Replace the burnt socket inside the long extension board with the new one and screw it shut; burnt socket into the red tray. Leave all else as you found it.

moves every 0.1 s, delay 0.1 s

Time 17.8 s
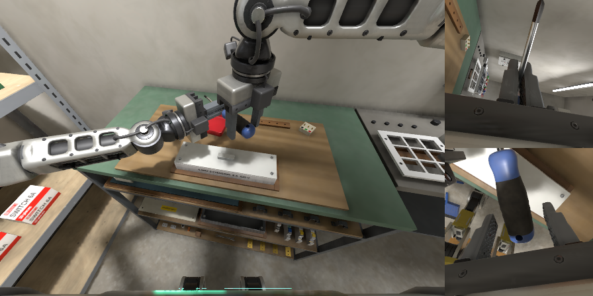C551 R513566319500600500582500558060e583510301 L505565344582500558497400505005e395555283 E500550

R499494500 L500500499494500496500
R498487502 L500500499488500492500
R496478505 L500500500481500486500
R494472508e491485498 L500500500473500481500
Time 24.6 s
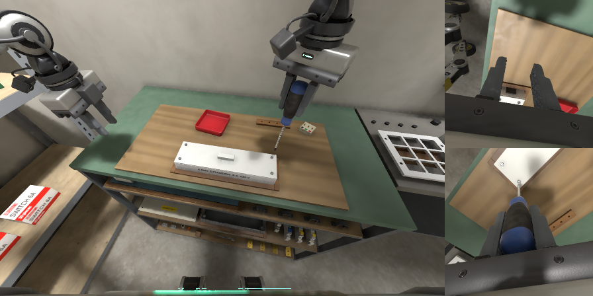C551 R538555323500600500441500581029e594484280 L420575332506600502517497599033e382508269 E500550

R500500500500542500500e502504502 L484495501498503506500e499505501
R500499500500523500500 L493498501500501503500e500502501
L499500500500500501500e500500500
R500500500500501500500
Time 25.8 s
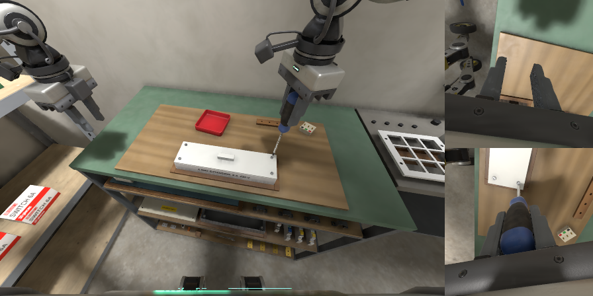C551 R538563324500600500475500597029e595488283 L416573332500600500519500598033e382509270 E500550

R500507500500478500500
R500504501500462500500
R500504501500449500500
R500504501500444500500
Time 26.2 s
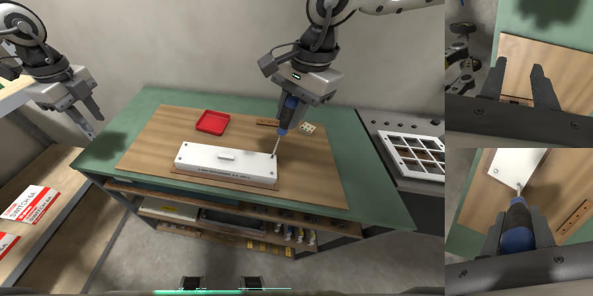C551 R538564324500600500430500572029e596492285 L416573333500600500519500598033e382509270 E500550

R500505500500444500500
R500504500500444500500e504510503
R501503500499444500500e504509503
R501503500499444500500
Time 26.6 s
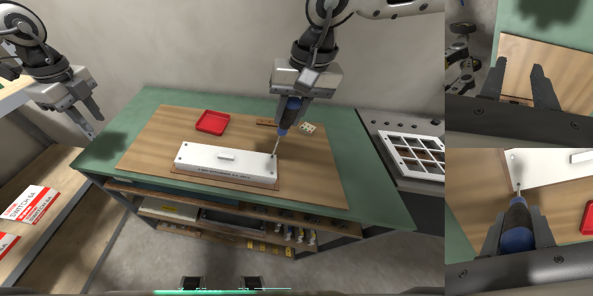C551 R538564324500600500400500497029e598496287 L416573332500600500519500598033e382509270 E500550

R501503500500444500500
R501503499500444500500e503509502
R501503500500444500500
R501503500500444500500
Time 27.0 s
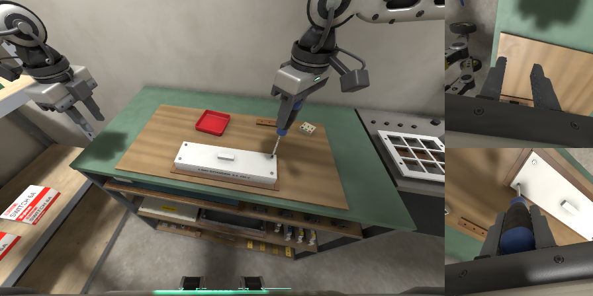C551 R538564324500600500435500424029e600500287 L416573332500600500519500598033e382509270 E500550

R501503500500444499500
R501503500500443499500e502507502
R501503501500443500500
R502503501500444500500
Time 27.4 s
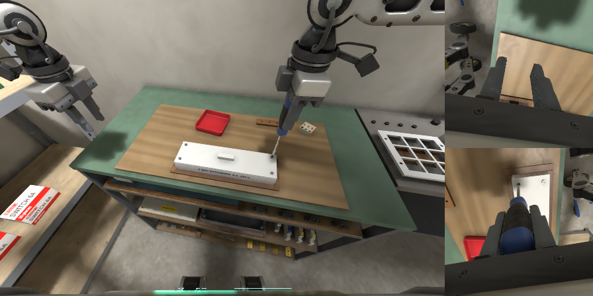C551 R538564323500600500513500401029e601504289 L416573333500600500519500598033e382509270 E500550

R501503501500444500500e501507502
R501504501500444500500
R501504501501444499500
R501504501501444500500
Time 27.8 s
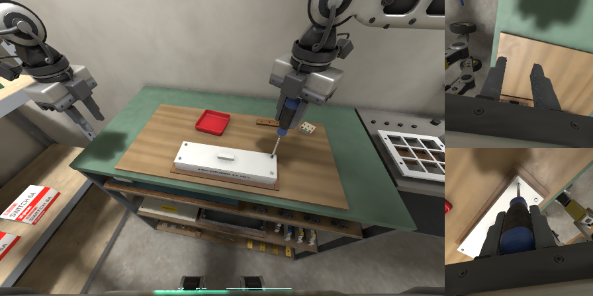C551 R538564323500600500582500442029e602507289 L416573333500600500519500598033e382509270 E500550

R501504501500444500500e501505501
R501504501500444500500e501504501
R500504501501452500500
R500504501501474500500
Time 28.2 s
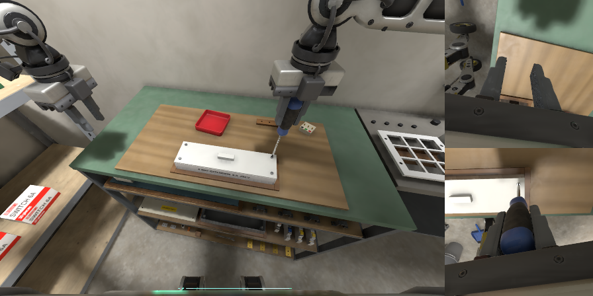C551 R538564323500600500599500517029e602509290 L416573333500600500519500598033e382509270 E500550

R500504501500492500500
hold
hold
R501500500501492500500
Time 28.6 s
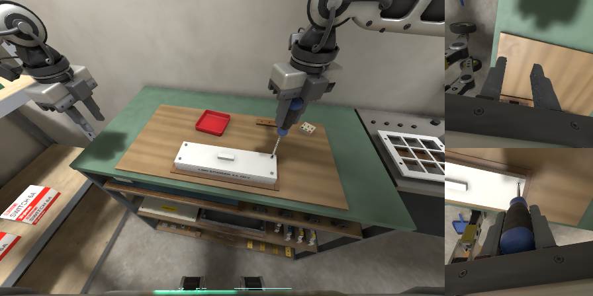C551 R538564324500600499597500524029e602510290 L416574333500600500519500598033e382509270 E500550

R501497500501489500500
R500496500500512500500
R499496499500540500500
R499498499500553500500e498491498
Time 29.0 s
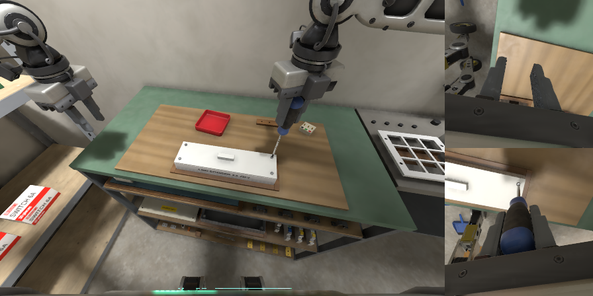C551 R538563323500600500600500506029e602509290 L416573332500600500519500598033e382509270 E500550

R499499500500555500500
R499499501500556500500
R499500500500556500500e499492498
R500500500501556500500
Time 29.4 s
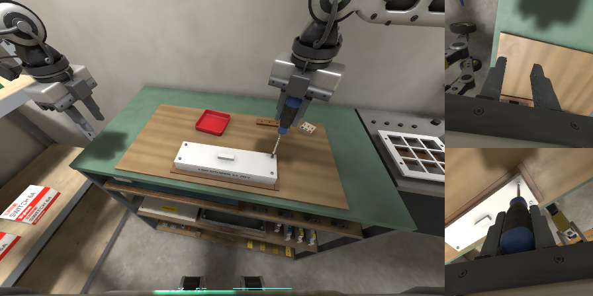C551 R538563323500600500572500430029e601506289 L416573332500600500519500598033e382509270 E500550

R500500500501556500500
R500500501500556500500e498492498
R499500501500556500500
R499499501500556500500
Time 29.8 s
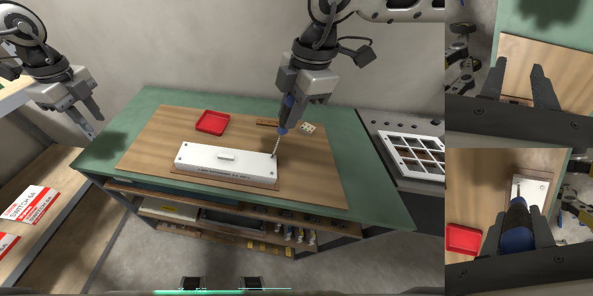C551 R538563324500600500497500400029e600502288 L416574332500600500519500598033e382509270 E500550

R500500500500555500500e497491497
R501500501500555500500
R500499501500556500500
R500499500500556500500e497490497
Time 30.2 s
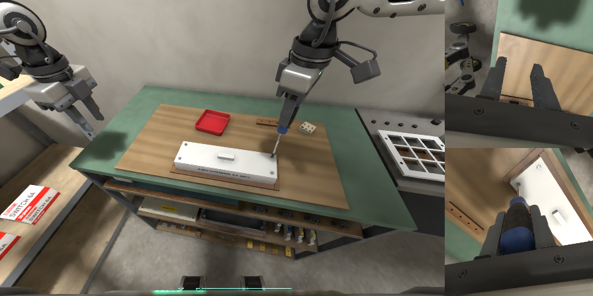C551 R538563324500600500424500435029e599499287 L416573332500600500519500598033e382509270 E500550

R501500500500556500500
R501500500500556500500
R501500500500556500500e495489497
R500500500500556499500
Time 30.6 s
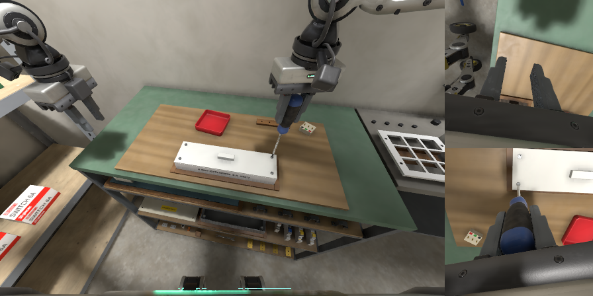C551 R538563324500600500401500512029e598494285 L416573332500600500519500598033e382509270 E500550

R500499500500555499500
R501499500500555500500
R501500500500556500500e494487494
R501500499500556500500
